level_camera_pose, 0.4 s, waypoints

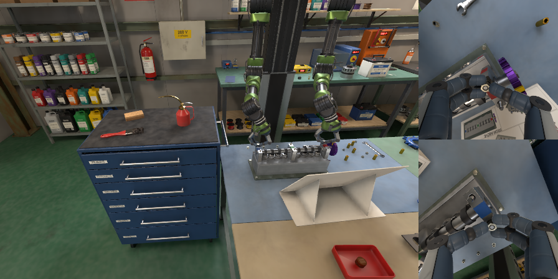R 264 648 897, -1 100 1, -89 -1 45, 3, tips 0 -8 128, 12 14 130, -12 10 130. L 632 648 918, -1 100 2, 83 2 -56, 3, tips 0 9 128, 12 -11 130, -12 -10 130. Base. Camera 802, -1 56 83, 100 2 0
R566662474499600501411499545003t500500500i500500500m500500500 L658662479499600502583502444003t500500500i500500500m500500500 B500500500

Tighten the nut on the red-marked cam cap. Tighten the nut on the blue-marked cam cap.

R565662473500600500479500598000t500506496i500495498m500495497 L658662478500600500507500400000t500495497i500507497m500504497
